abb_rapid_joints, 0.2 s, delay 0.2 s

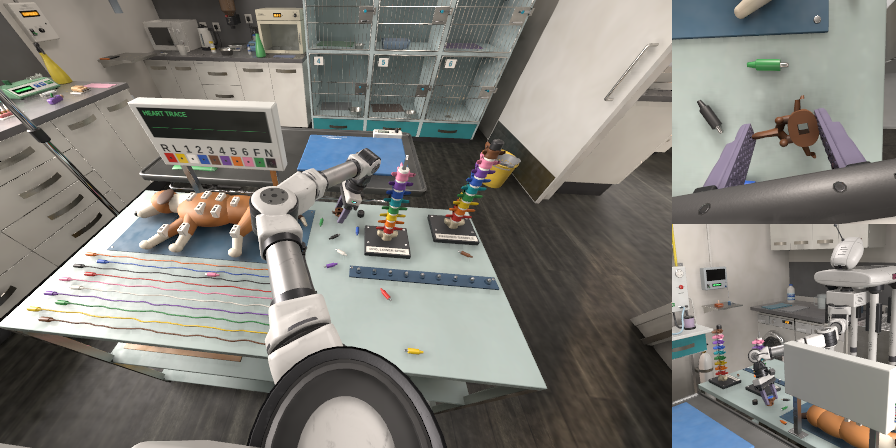R joints -32 91 100 70 100 98 -140, 848 53 37, -8 36 -93, 98 21 -1, 60. Torso joints 639. Base. Camera 250 8 611, 69 7 -72, 10 -100 0
MoveAbsJ [-32.2,90.8,99.8,70.4,99.6,97.9,-139.7], vmax, fine, tool0;
g_MoveTo 59.7;
Set_torso [638.5];
Set_base [0.0,0.0,0.0];

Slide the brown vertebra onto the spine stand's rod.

MoveAbsJ [-36.1,96.0,97.6,77.7,99.8,96.1,-124.0], vmax, fine, tool0;
g_MoveTo 49.7;
Set_base [-0.1,0.0,0.0];
